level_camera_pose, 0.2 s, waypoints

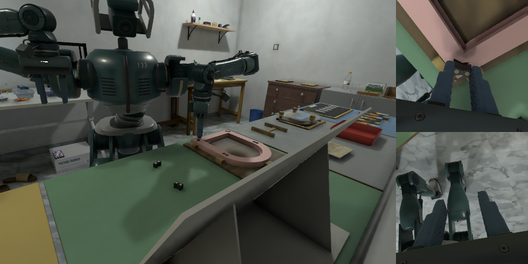R -415 153 594, 0 100 0, -93 0 -36, 41. L 24 274 706, 1 100 -1, -7 0 -100, 21. Base. Camera 337, 2 36 93, 100 -6 0
R396538399500600500407500464041 L506569427501600499493500400021 B500500500

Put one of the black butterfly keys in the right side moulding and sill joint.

L506570427501600500493500400010
